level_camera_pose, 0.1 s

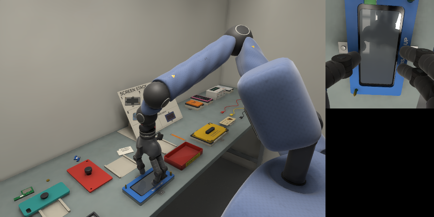R -58 576 687, 0 100 -1, 75 -1 -67, 57, tips 0 -40 177, 15 39 178, -15 39 178. Base. Camera 632, 0 39 92, 100 1 0
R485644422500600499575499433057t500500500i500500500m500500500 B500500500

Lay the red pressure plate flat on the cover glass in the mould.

R482639423497600499578502438051t500503500i500497500m500497500
